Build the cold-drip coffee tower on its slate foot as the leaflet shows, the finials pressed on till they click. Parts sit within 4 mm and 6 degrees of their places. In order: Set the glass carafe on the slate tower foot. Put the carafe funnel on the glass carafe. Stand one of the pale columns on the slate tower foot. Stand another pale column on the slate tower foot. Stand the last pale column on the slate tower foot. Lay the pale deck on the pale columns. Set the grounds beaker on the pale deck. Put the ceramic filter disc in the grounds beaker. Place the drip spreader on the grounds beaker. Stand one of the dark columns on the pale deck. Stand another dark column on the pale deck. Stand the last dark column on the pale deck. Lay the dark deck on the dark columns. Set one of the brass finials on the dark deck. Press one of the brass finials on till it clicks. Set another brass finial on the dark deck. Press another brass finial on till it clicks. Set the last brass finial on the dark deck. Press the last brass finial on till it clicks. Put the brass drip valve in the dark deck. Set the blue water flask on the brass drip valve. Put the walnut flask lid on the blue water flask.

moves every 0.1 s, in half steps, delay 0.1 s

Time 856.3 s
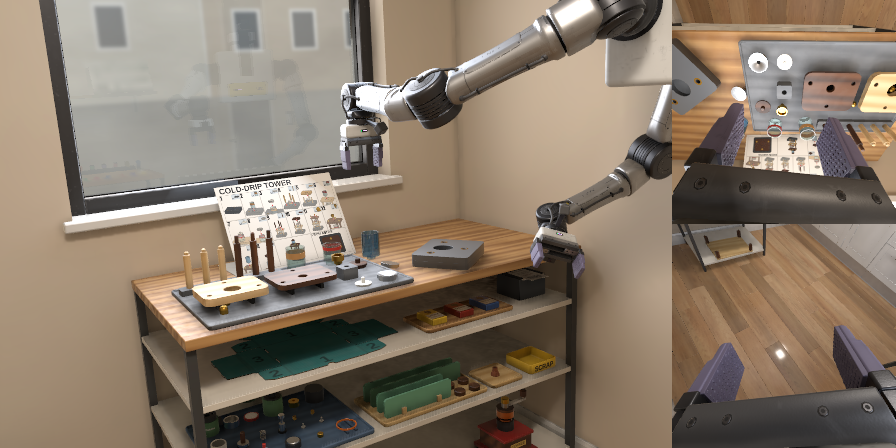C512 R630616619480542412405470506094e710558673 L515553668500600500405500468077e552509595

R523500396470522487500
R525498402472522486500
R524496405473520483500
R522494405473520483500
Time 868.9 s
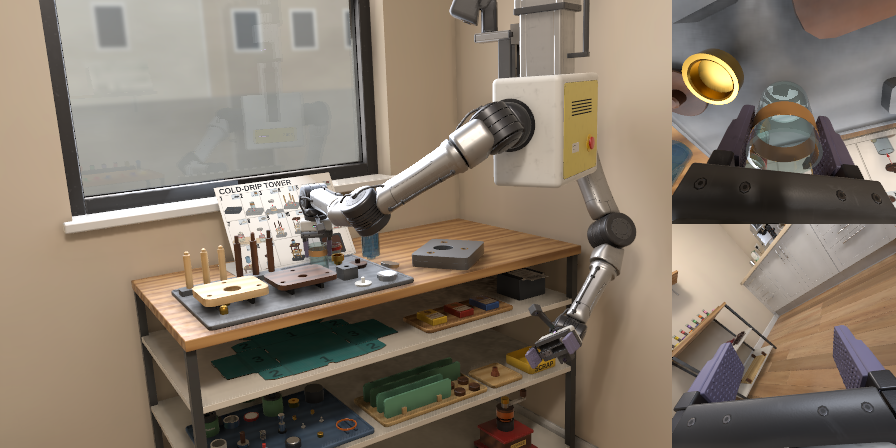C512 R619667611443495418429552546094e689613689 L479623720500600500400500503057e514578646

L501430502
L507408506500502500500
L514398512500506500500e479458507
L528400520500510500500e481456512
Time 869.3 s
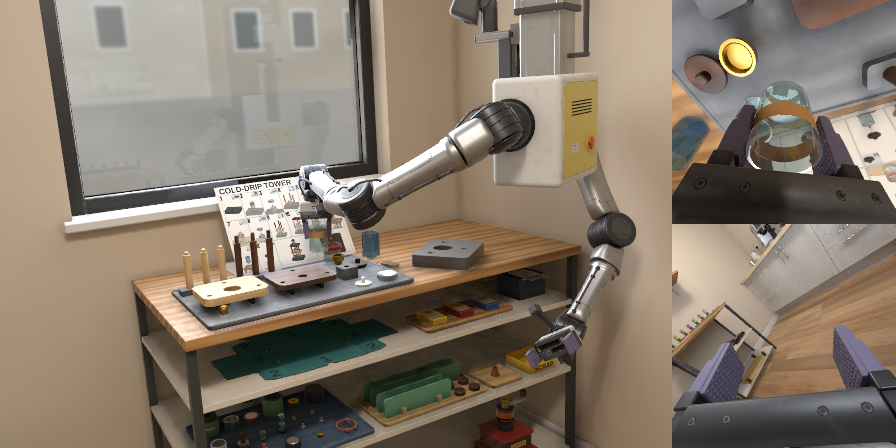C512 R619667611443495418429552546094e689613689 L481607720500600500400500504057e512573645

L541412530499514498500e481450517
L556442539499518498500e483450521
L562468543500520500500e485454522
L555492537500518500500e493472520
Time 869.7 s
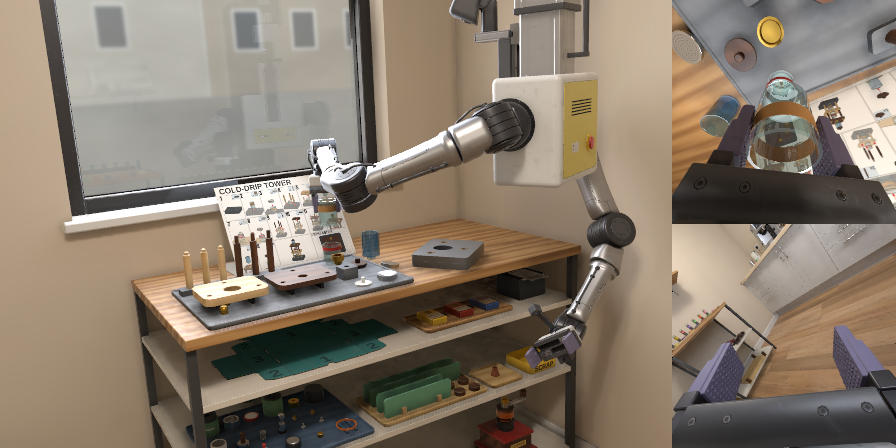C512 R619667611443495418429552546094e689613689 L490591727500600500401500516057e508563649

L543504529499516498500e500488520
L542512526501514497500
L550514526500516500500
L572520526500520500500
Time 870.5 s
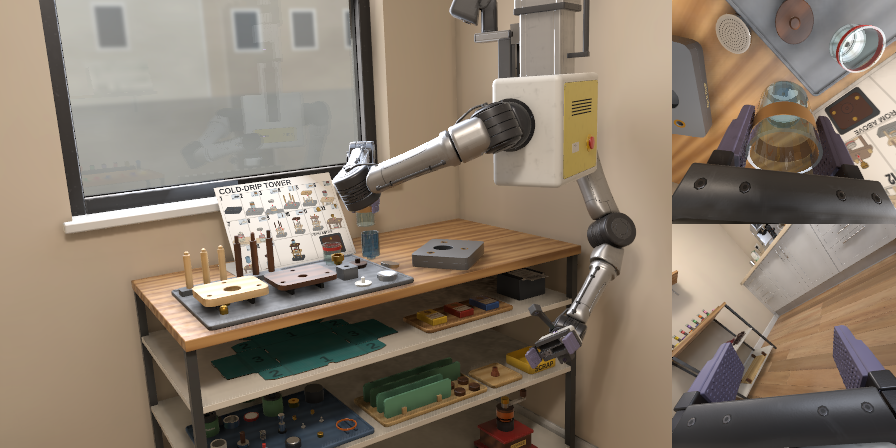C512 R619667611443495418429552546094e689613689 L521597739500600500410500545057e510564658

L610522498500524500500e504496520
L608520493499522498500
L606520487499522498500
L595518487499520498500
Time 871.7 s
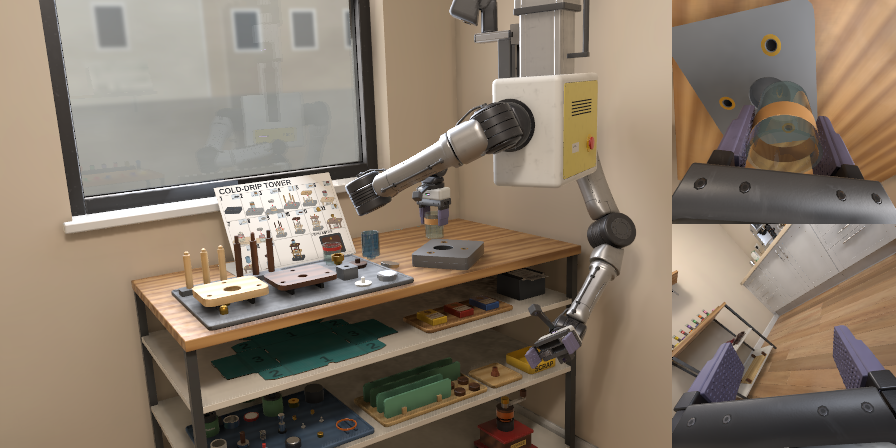C512 R619667611443495418429552546094e689613689 L572609733500600500433500575057e518571671

L520522496
hold
L500502500
hold
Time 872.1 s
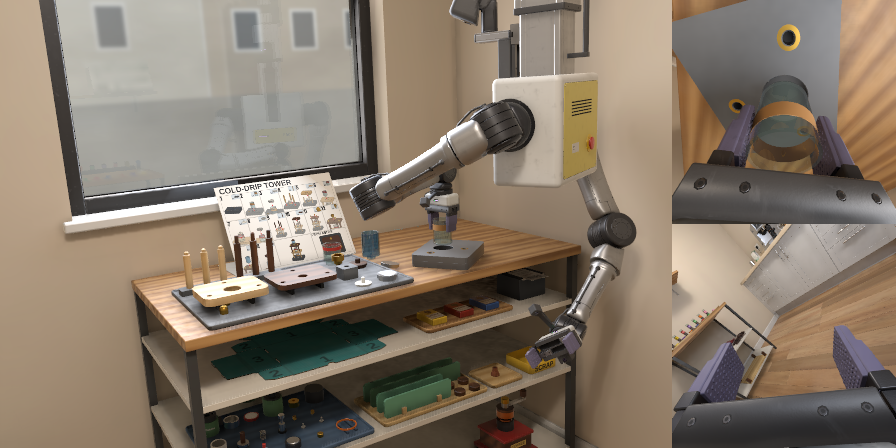C512 R619667611443495418429552546094e690613689 L577613732500600500435500576057e521574673

hold
L501506502
L501514502498500501500
L501520502
L501522502
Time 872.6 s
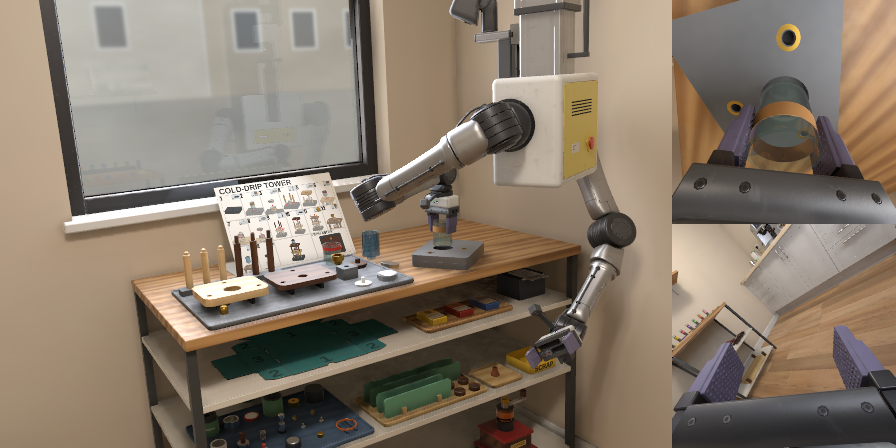C512 R619667611443495418429552546094e690613689 L577615732500600500435500576057e521575673

L501522502
L500522500
L500518500
L500514500
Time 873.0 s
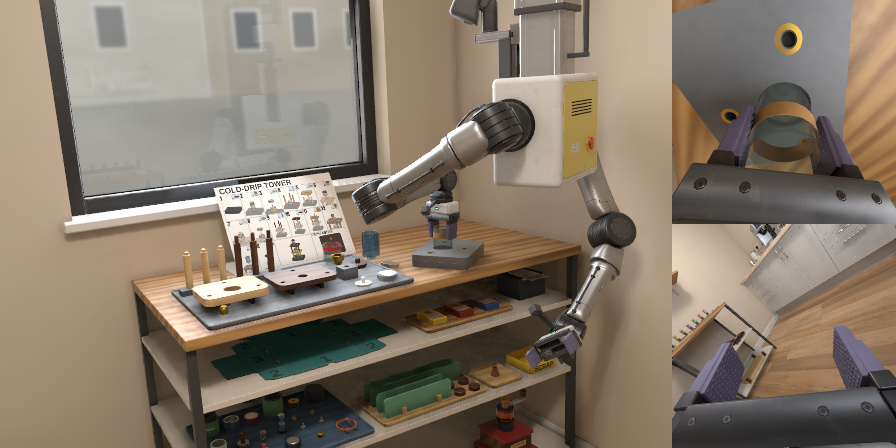C512 R619667611443495418429552546094e690613689 L577620732500600499435500576057e522577672

hold
L500502500
hold
hold
L500502500500500500513
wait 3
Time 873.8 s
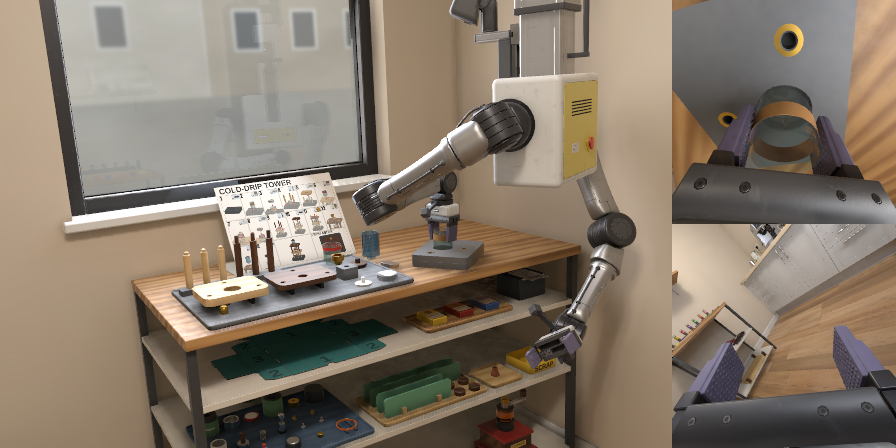C512 R619667611443495418429552546094e690613689 L577621732500600500435500576057e522578672

hold
hold
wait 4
L500490500
L500478500
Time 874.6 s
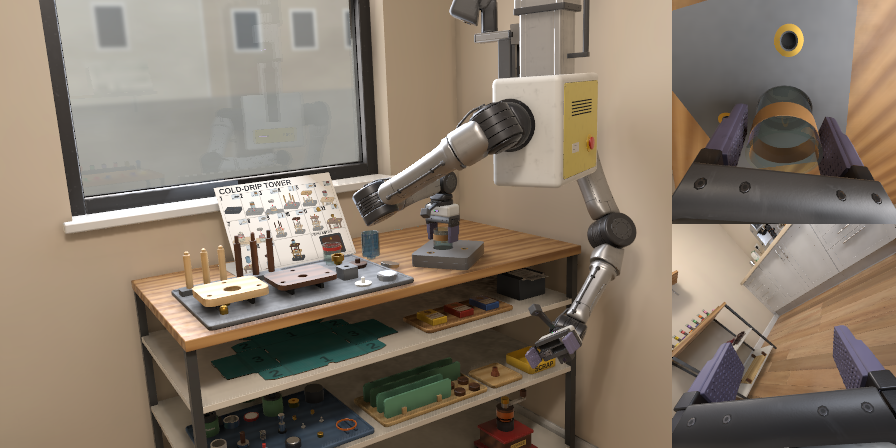C512 R619667611443495418429552546094e690613689 L577621732500600500435500576070e522578672

L498460501
L497448499500500500505
L488450488500502500500
L474462474500504500500
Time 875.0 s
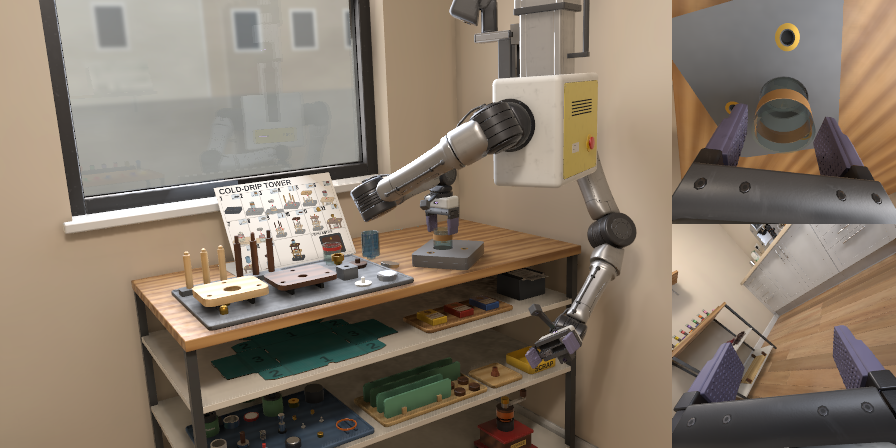C512 R619667611443495418429552546094e690613689 L577614732500600500435500576070e521574673

L454480454500506500500
L439496439500508500500
L430510430500508500500
L427520427500508500500
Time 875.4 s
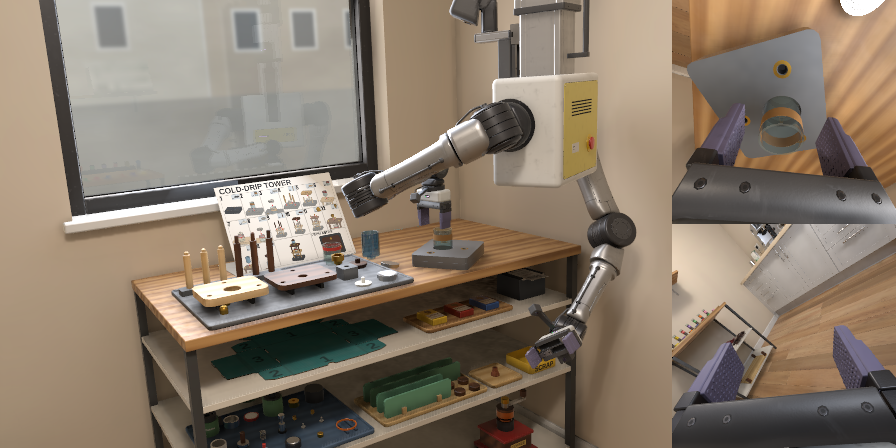C512 R619667611443495418429552546094e690613689 L566609722500600500439500579075e512569657

L427524427500508500500
L427526427500510500500
L429528426498510501500
L429528426498508501500
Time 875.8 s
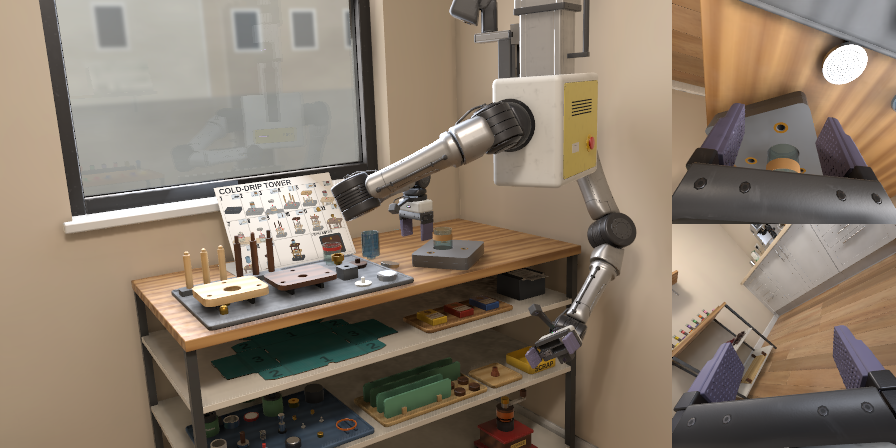C512 R619667611443495418429552546094e690613689 L552613708500600501444500583075e508567638

L430526428500508500500
L431524432500508500500
L440522441500508500500
L452518453500506500500
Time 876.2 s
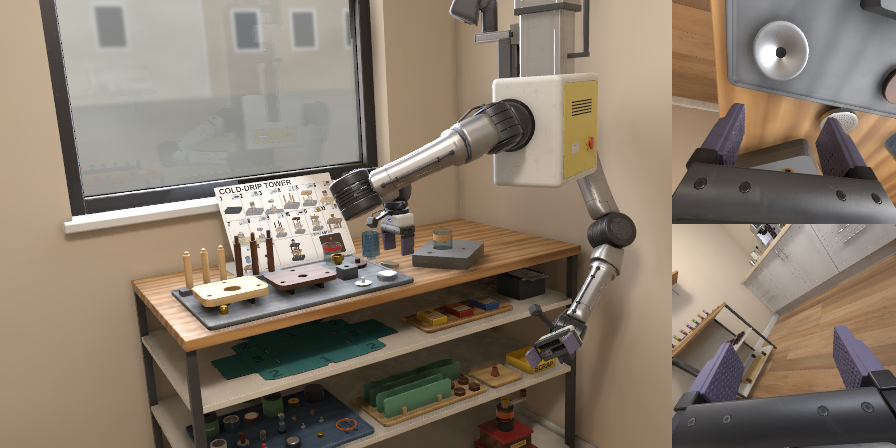C512 R619667611443495418429552546094e690613689 L536619692500600500449500586075e508562616

L467512469500504500500
L481506480
L490502491
hold
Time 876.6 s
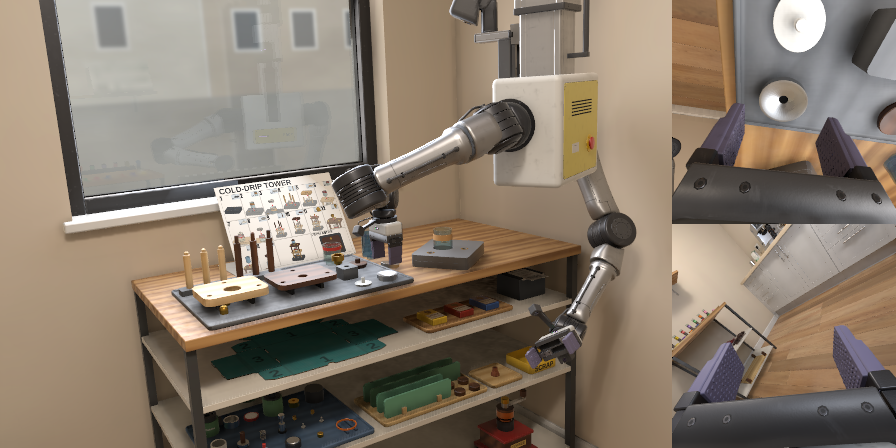C512 R619667611443495418429552546094e690613689 L528622684500600500452500588075e510559606

hold
hold
L501510502
L503522501e499502507
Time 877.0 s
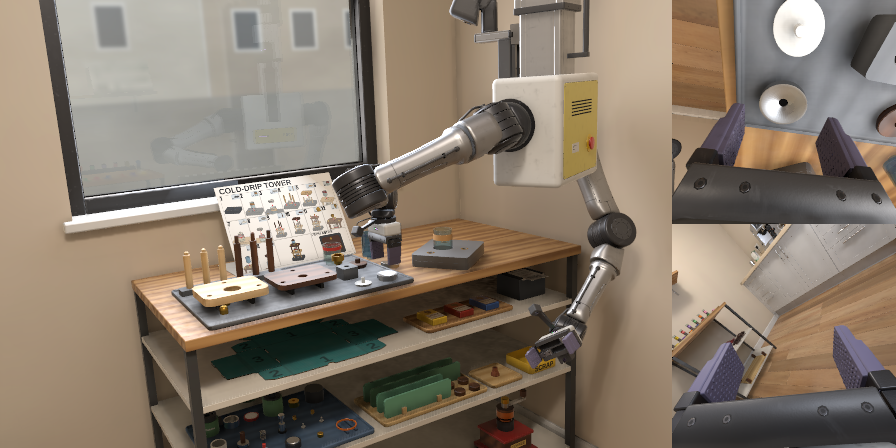C512 R619667611443495418429552546094e690613689 L528623684500600500452500588075e510559606

L503538501
L503548501
L504544498
L502528499
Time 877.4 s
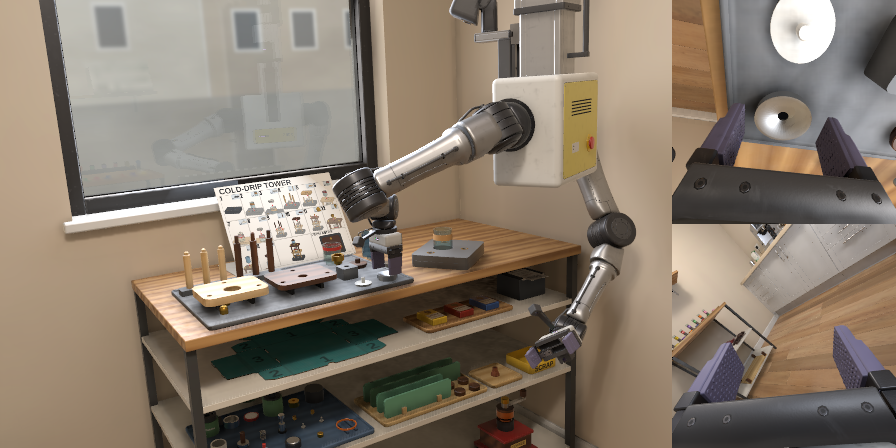C512 R619667611443495418429552546094e689613689 L529631684500600500452500588075e510561608

L500512500
L500504500
hold
L500500500500500500460
L500500500498500501460
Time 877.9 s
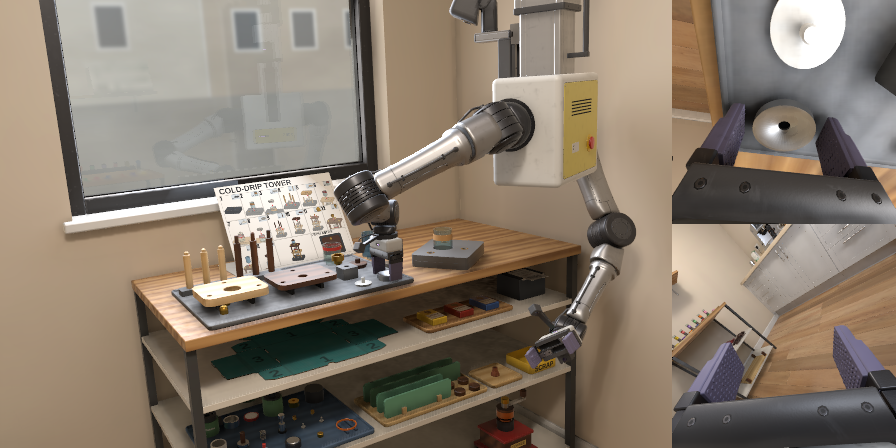C512 R619667611443495418429552546094e689613689 L529633684500600500452500588075e511563608

L500500500498500501460
L501500502500500500460
L500500500500500500460
L500500500500500500460
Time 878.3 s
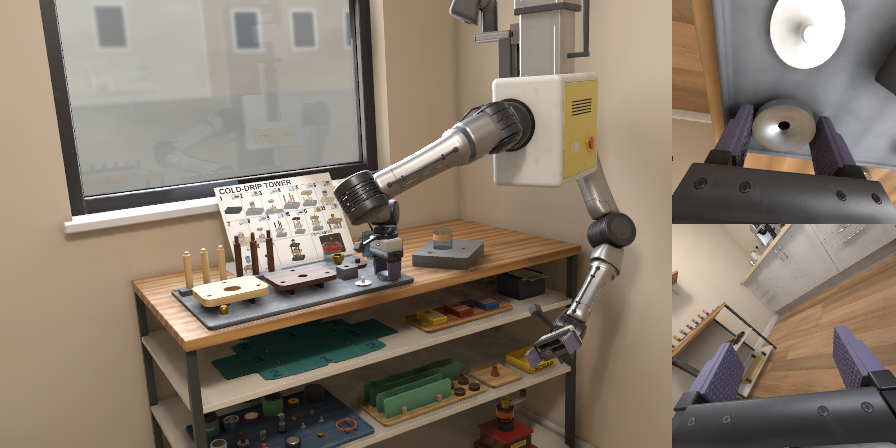C512 R619667611443495418429552546094e689613689 L529633684500600499452500588058e511563608

L500500500500500500490
L500500500500500500490
L500500500500500500490
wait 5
L500490500
L501476502
L508462508
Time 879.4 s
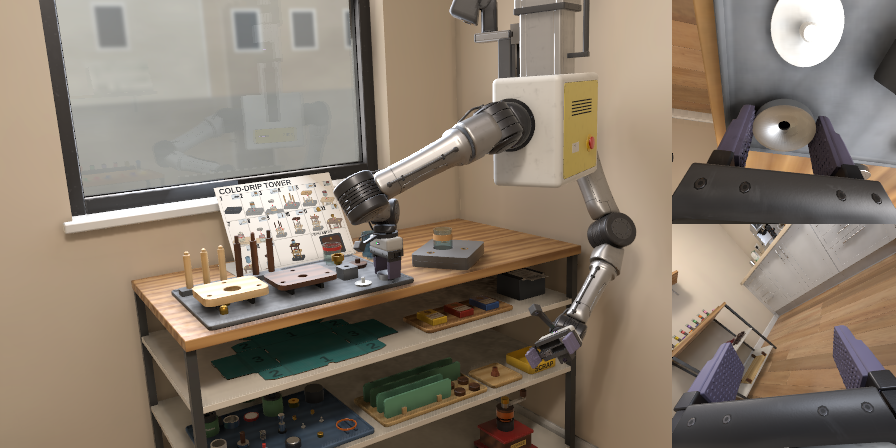C512 R619667611443495418429552546094e689613689 L529632684500600499452501588058e511563608

L517452519
L539450540500502500500
L558452560
L568458571500502500500
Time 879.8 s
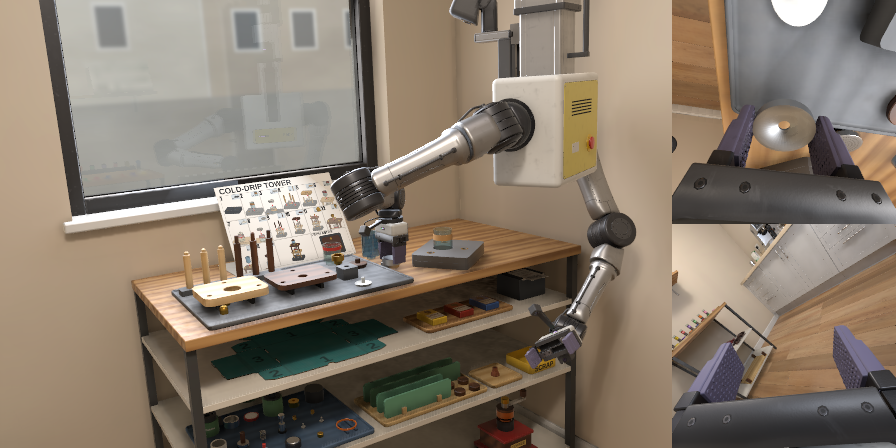C512 R619666611443495418429552546094e689613689 L535622690500600499453500588058e509561612

L573462573
L576464574502504499500
L576466576
L574466575e511506617
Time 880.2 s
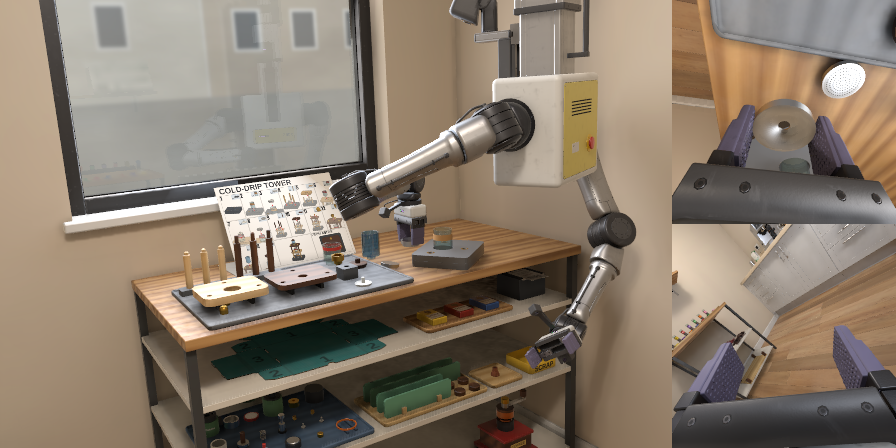C512 R619666611443495418429552546094e689613689 L553613708500600500455500589058e508567640

L574466575500502500500
L574468575
L573472573500502500500
L565480564499502498500
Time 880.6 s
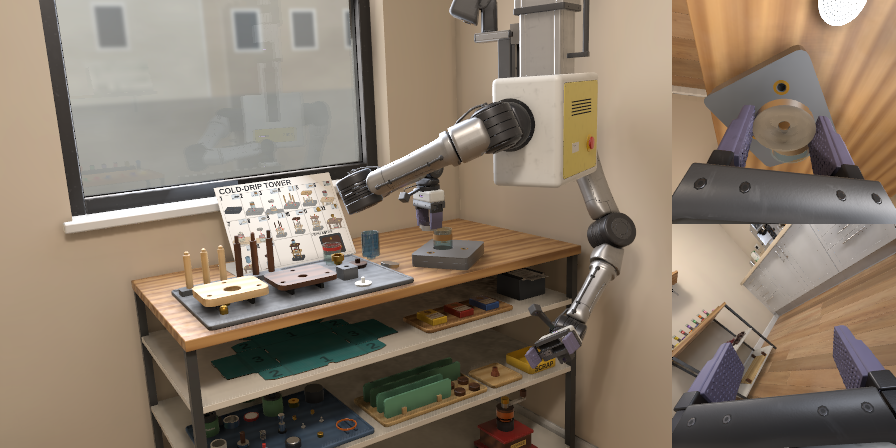C512 R619667611443495418429552546094e689613689 L567607722500600500456500590058e512567659

L553492551501502497500
L531506532502502499500
L515514515
L504510505
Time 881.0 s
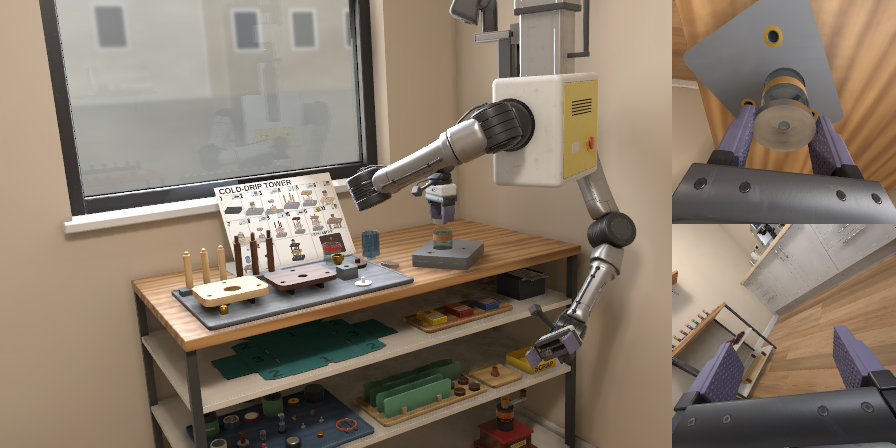C512 R619667611443495418429552546094e689613689 L577606732500600500457500590058e518568675

hold
L500500500
hold
L500502500
L500506500
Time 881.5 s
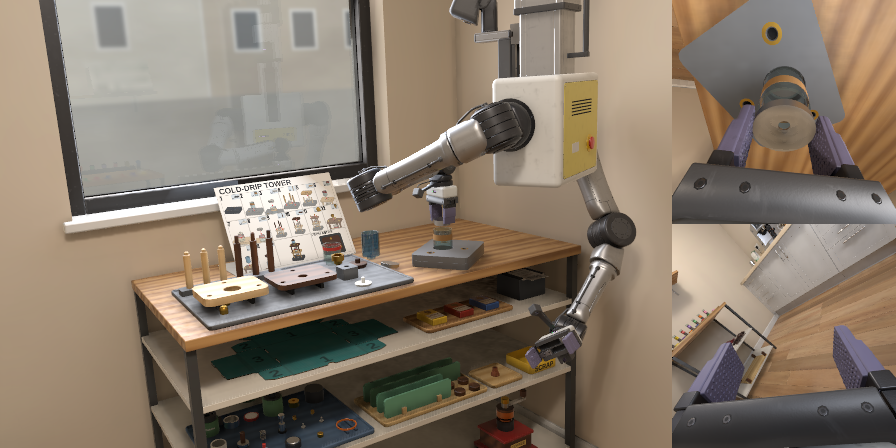C512 R619667611443495418429552546094e689613689 L577607732500600500457500590058e519569675

L500512500498500501500
L499518498
L500520500
L500518500
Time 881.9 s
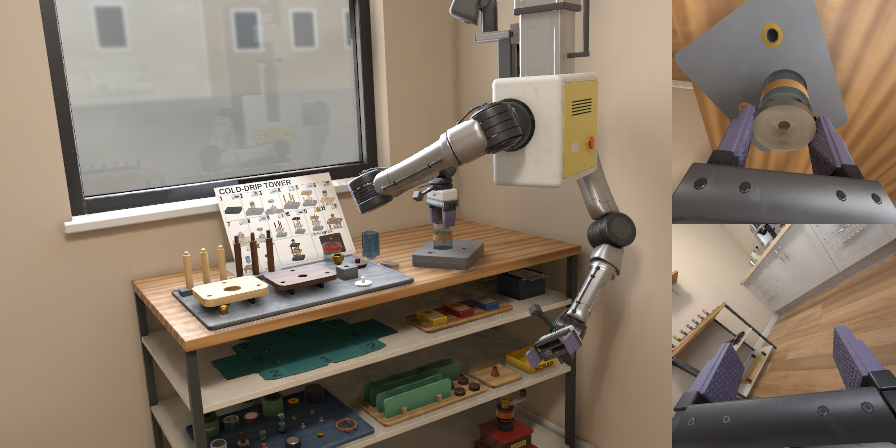C512 R619667611443495418429552546094e689613689 L577610732500600499457501590058e519570675

L500514500
hold
hold
L500502500500500500512
hold
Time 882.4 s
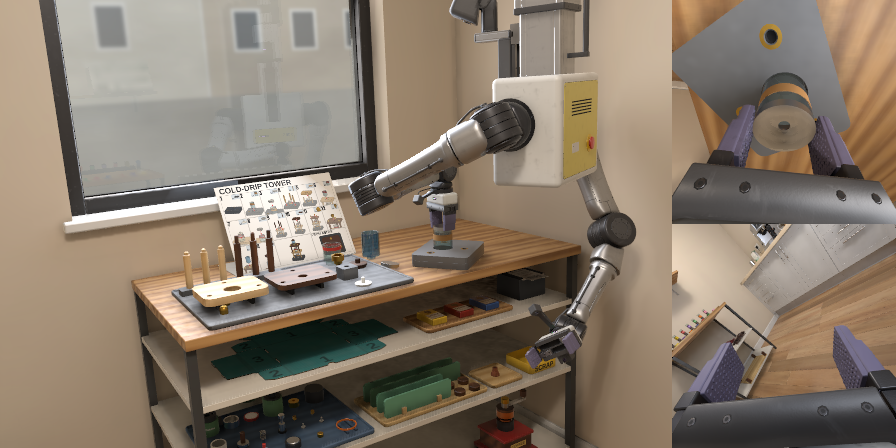C512 R619667611443495418429552546094e689613689 L577612732500600499457501590058e520571674

hold
hold
hold
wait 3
L500488500
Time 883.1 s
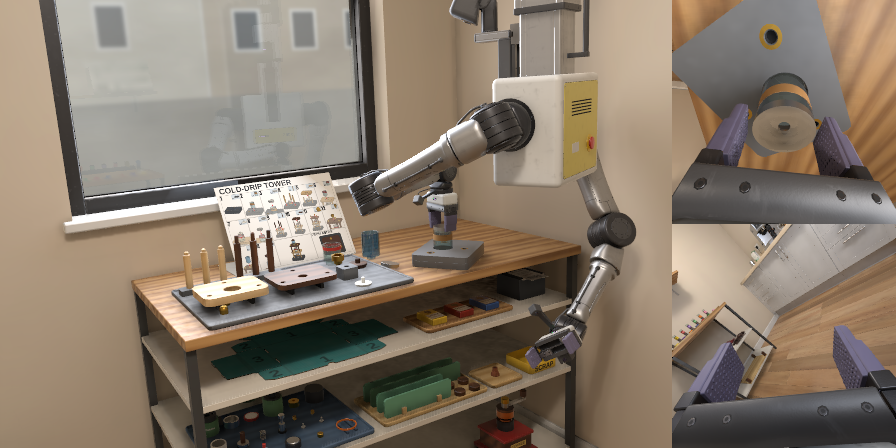C512 R619667611443495418429552546094e689613689 L577612732500600499457501590070e520572674

L497476499500500500467
L492464497
L483456492499500503500
L457458481
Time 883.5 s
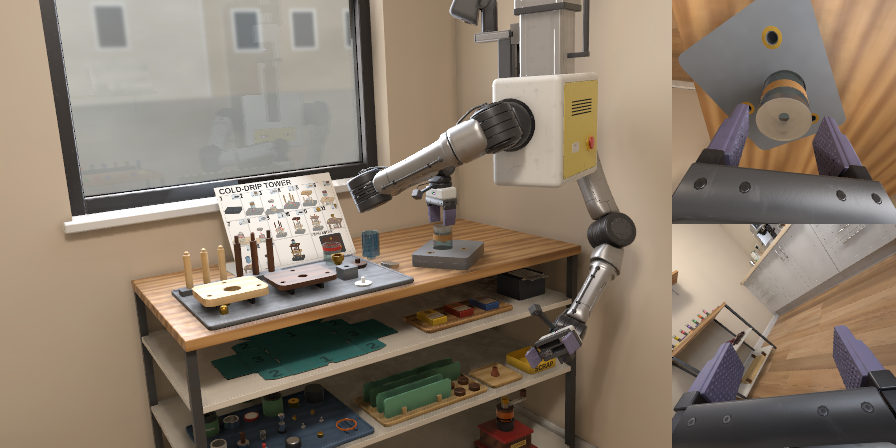C512 R619667611443495418429552546094e689613689 L576606732500600500457500590063e519569675

L431470471499498503500
L411484460497498503500
L402492455497500503500
L400500454498500505500
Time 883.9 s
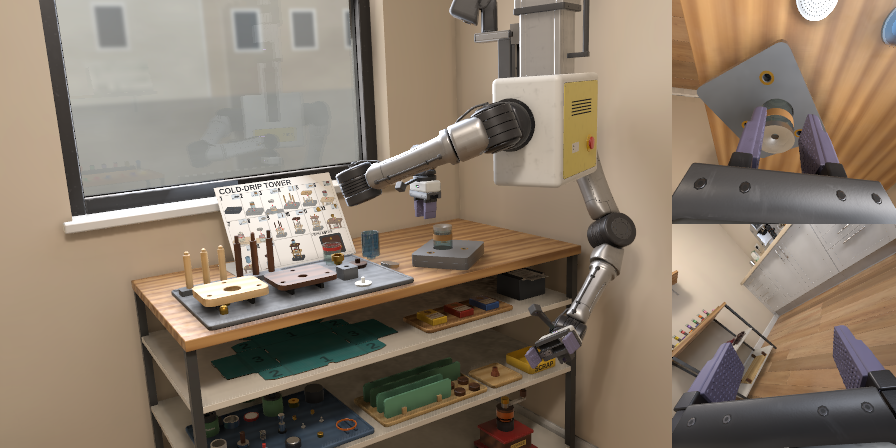C512 R619667611443495418429552546094e689613689 L560601725497600498456501590037e512563665

L398502455498498505500
L399504457498498505500
L398504455498498505500
L400504454498500505500
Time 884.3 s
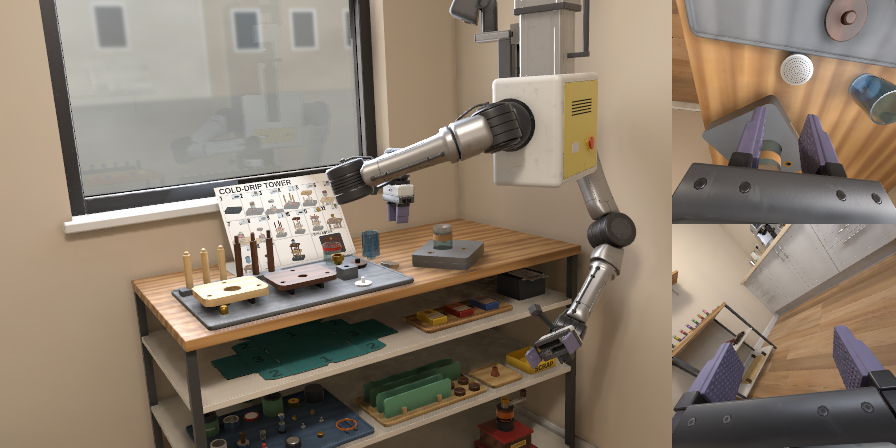C512 R619667611443495418429552546094e689613689 L538601715494600497456500590037e505558645

L400504454498500505500
L400504456498498505500
L401504458498498505500
L414504463497500503500
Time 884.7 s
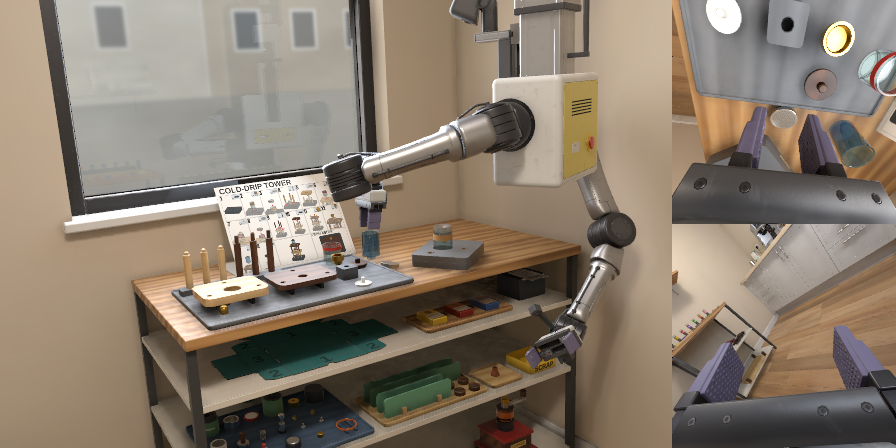C512 R619667611443495418429552546094e689613689 L516602705491599495455500589037e504554629

L430502469497500503500
L452500479
L471500489
L487502495
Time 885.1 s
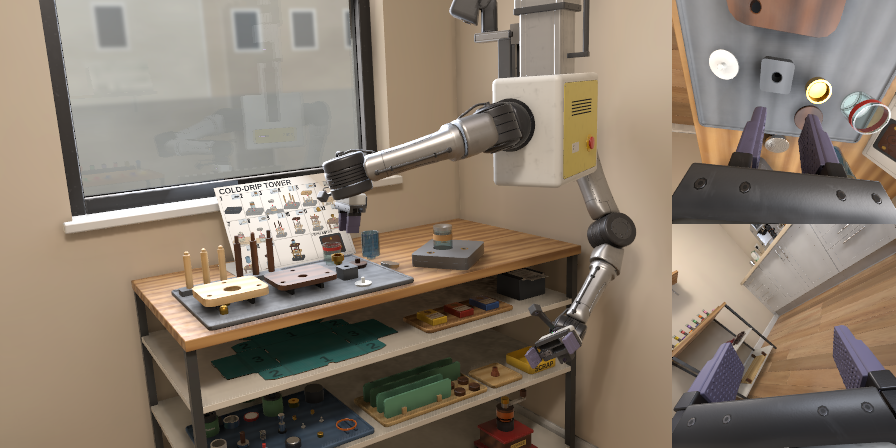C512 R619667611443495418429552546094e689613689 L503603699489599494455501589037e504551621

hold
hold
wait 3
B508497500
B522491500
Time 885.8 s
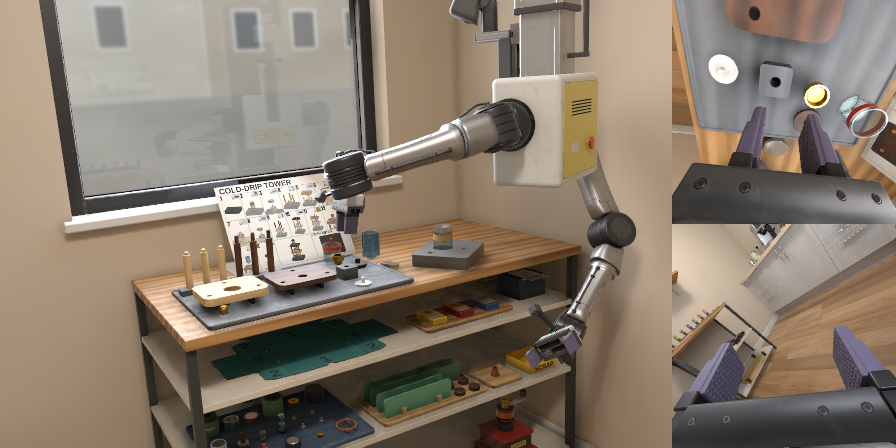C512 R619667611443495418429552546094e689613689 L502603699489599494455501589037e504551620

B536484500
B545481500
B548480500
B543482500
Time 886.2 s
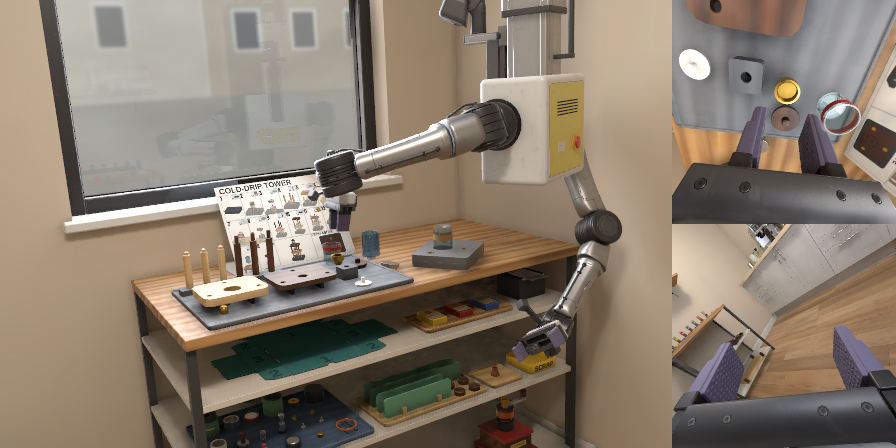C512 R612667624443495418429552547094e682613702 L495603712489599494455500589037e497551633

B532487500
B516493500
hold
hold
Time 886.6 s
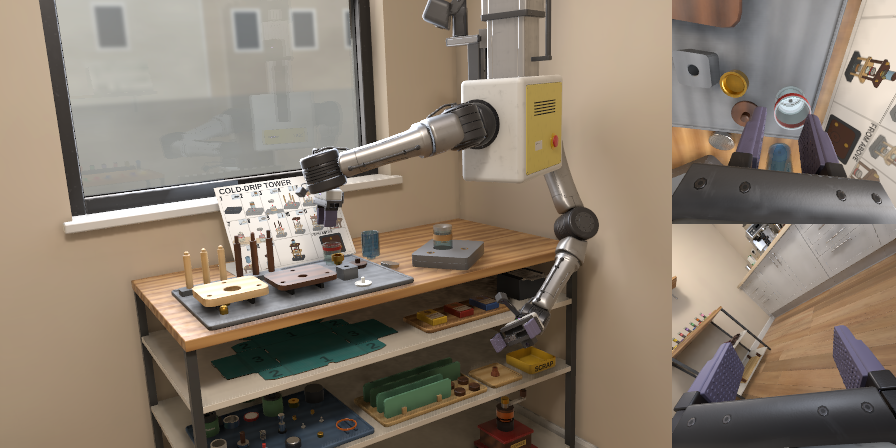C512 R604667639443495418428552547094e675613716 L487602727489599494455500589037e490551647

hold
hold
hold
hold
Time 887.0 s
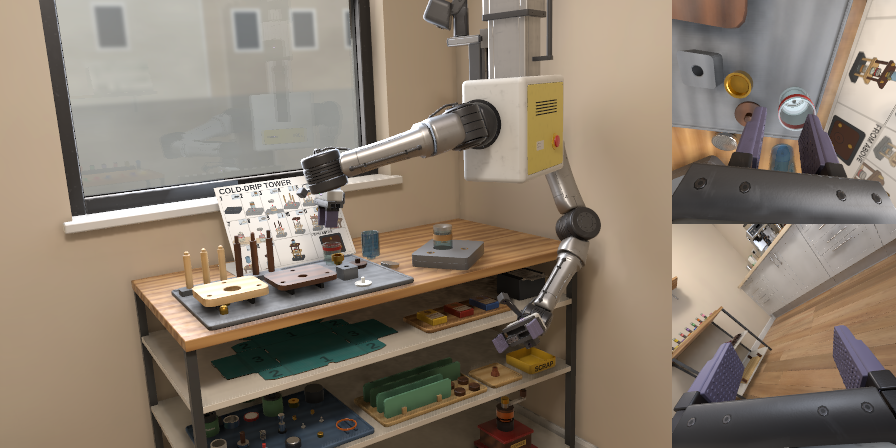C512 R605667637443495418429552546094e675613715 L487603725489599494455501589037e490551646

hold
hold
L498498501
L496492502
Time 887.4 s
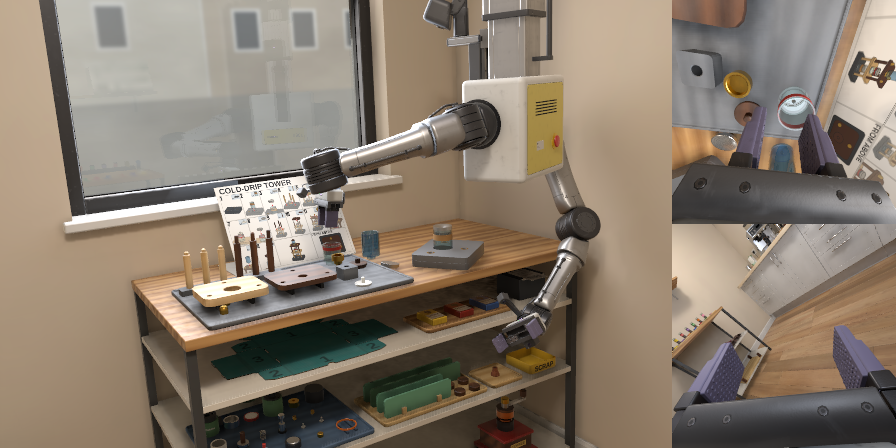C512 R605667637443495418429552546094e675613715 L487603725489599494455501589037e490551646

L491482500
L474476490
L452474479499500503500
L430478469
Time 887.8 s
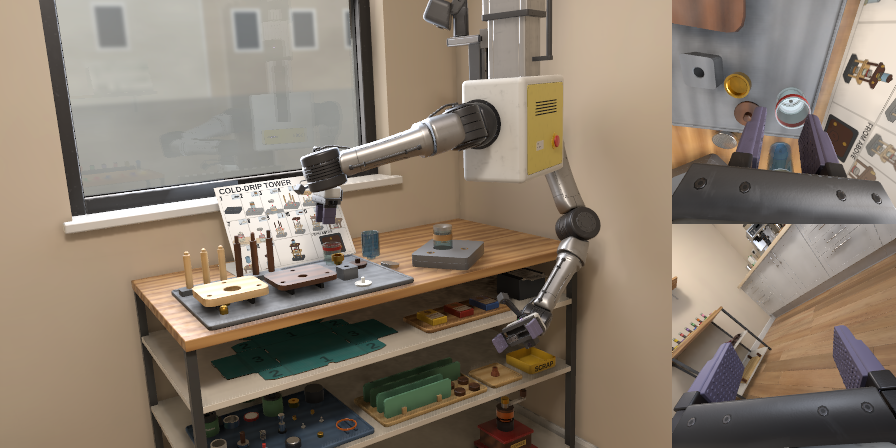C512 R605667637443495418429552546094e675613715 L485600724489599494455500589037e490549646

L414484463497498503500
L406490458498498505500
L406492458498500505500
L406494458498500505500
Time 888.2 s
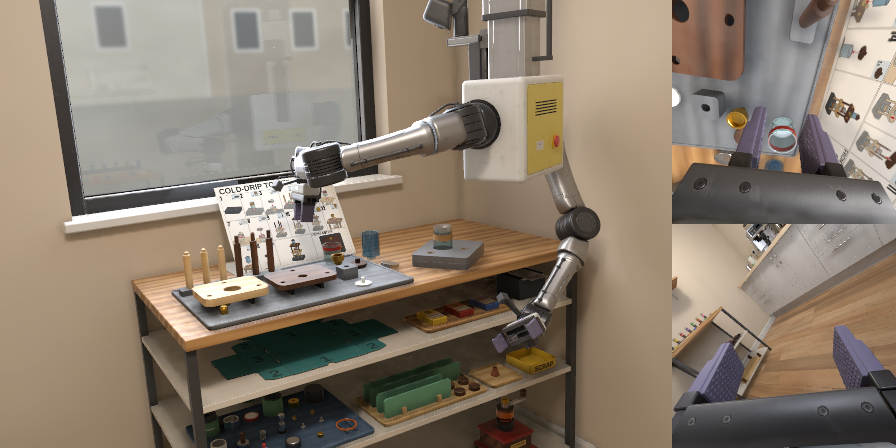C512 R605667637443495418429552546094e675613715 L467596717486599492454501589037e490546640

L404496459498498505500
L403496457498498505500
L404496459498500505500e496486506
L404496459498500505500
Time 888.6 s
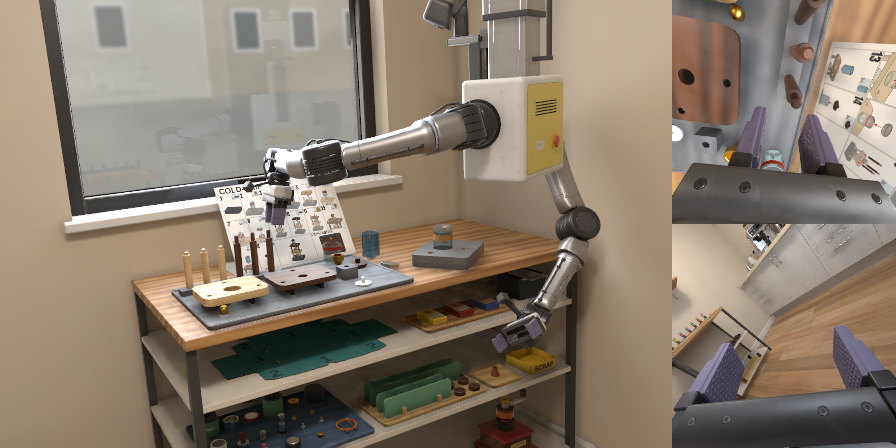C512 R605667637443495418429552546094e675613715 L446595707483598491453501588037e490544639

L404496459498500505500
L406502458498498505500
L409506461498498505500
L424514470498500505500
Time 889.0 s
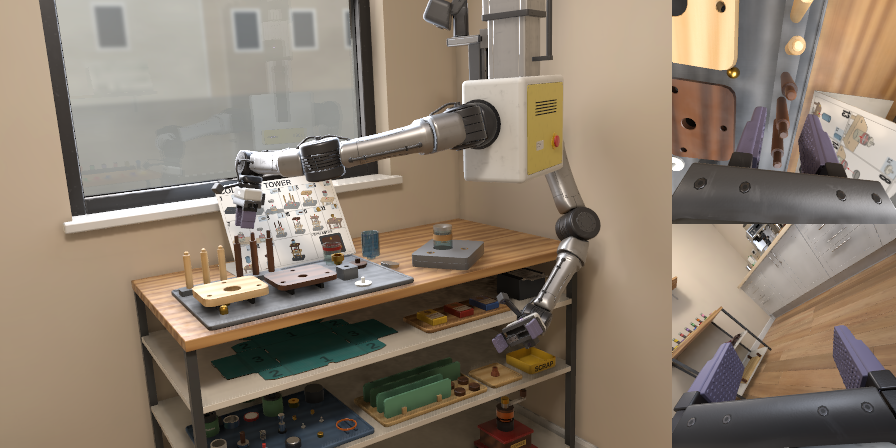C512 R605667637443495418429552546094e675613715 L425594698480597489453501588037e489543643

L442520477
L466524486499500503500
L485522496
L497514499
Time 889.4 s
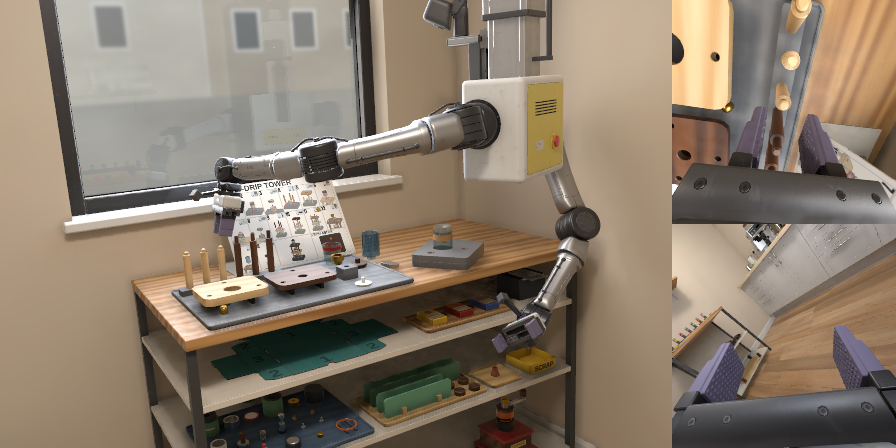C512 R605667637443495418429552546094e675613715 L413598692479597488453500588037e488544650

hold
hold
hold
L497510499
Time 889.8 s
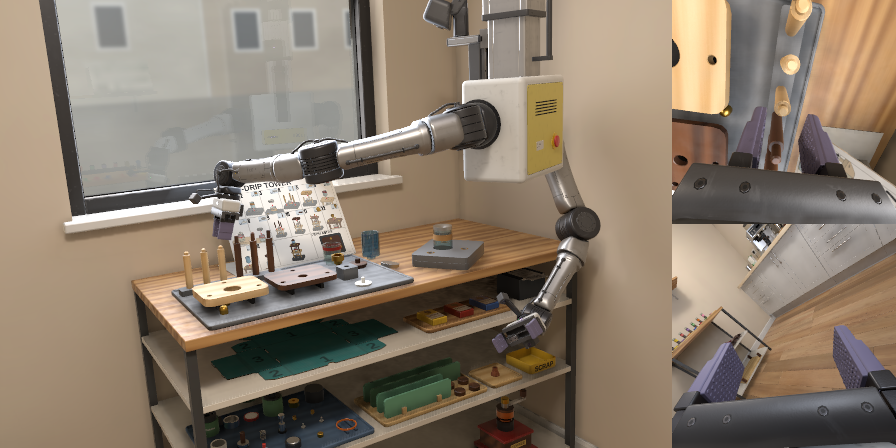C512 R605667637443495418429552546094e675613715 L412600692478597488453500588037e488545651

L495522498
L491540495499500503500
L491550493
L492546492
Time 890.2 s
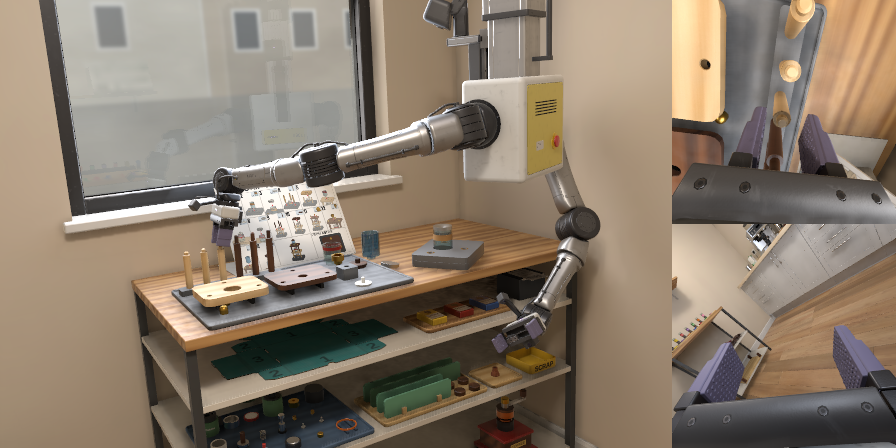C512 R605667637443495418429552546094e675613715 L411606691477597487453500588037e488547652

L494528496
L497514499
hold
hold
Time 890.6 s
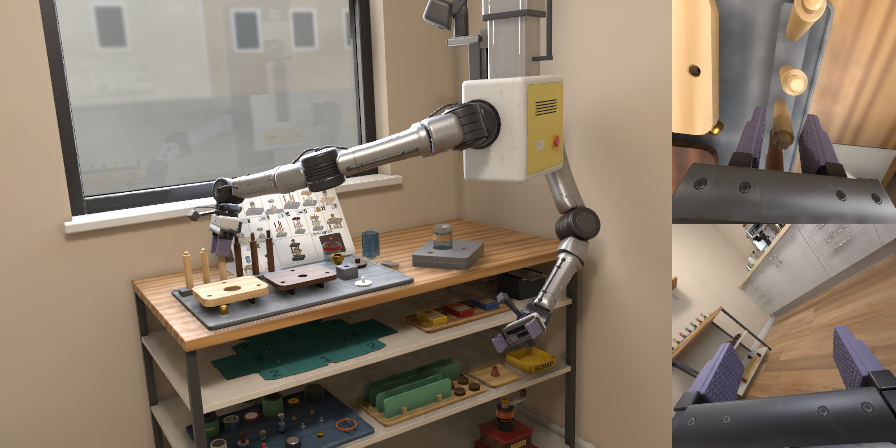C512 R605667637443495418429552546094e675613715 L410612691477596487453500588037e489551655

L499498498500498500463
hold
L500500500500500500500
hold
hold
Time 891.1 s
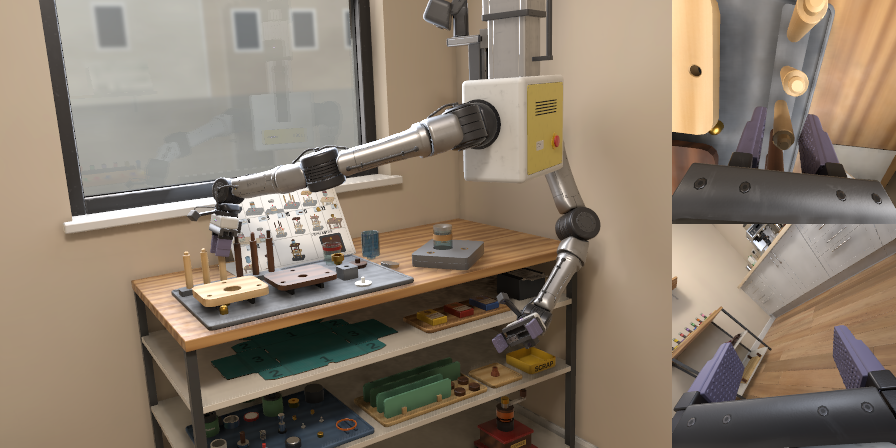C512 R605667637443495418429552546094e675613715 L410611691477596487452500588033e489551655

hold
hold
hold
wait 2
L498490501
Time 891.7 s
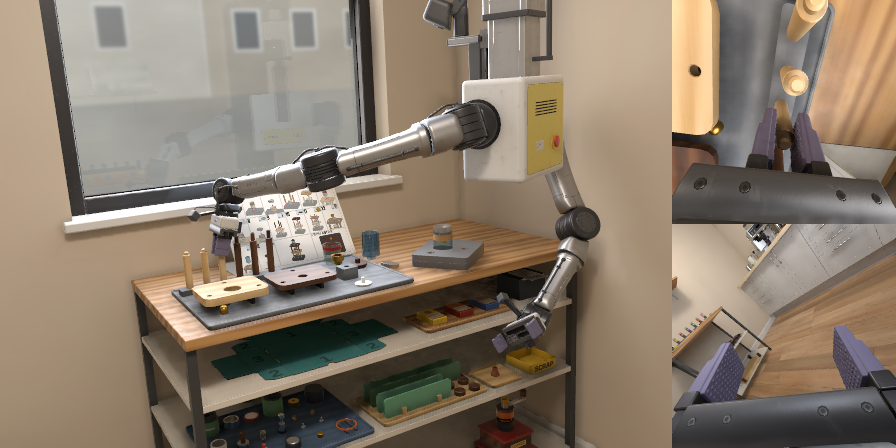C512 R605667637443495418429552546094e675613715 L410611691477596487452500588019e489551655

L498476501
L498454501
L500436500
L503416503e495456478
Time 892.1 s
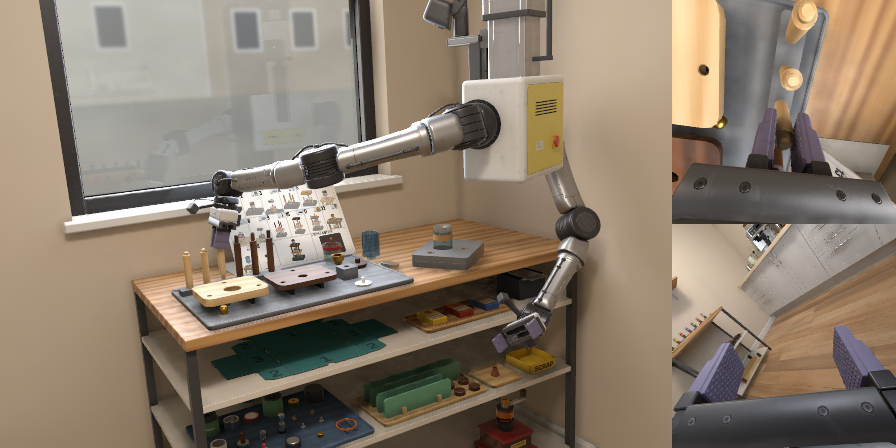C512 R605667637443495418429552546094e675613715 L410602691477596487452500588019e488547653

L509402505
L515396509500498500500
L522398515500496500500
L534404524500494500500
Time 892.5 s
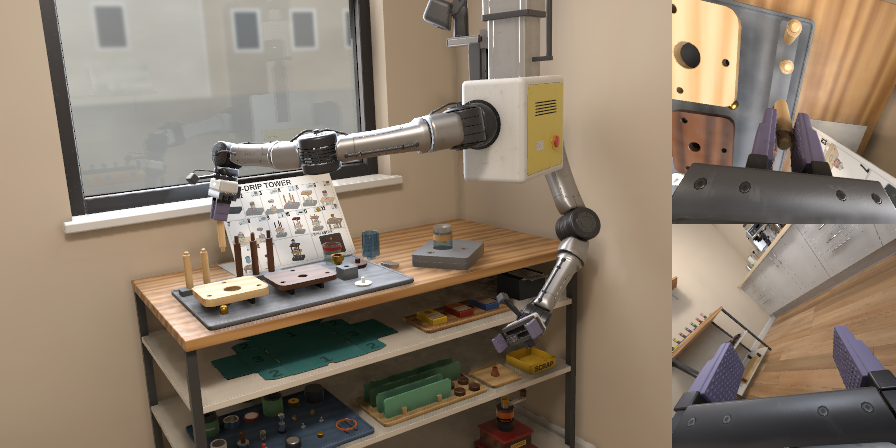C512 R605667637443495418429552546094e675613715 L412583692477596487451500587019e488539649

L548412531499492498500
L562428538499490498500
L575444548499488498500e501478493
L584466553500486500500e499484498
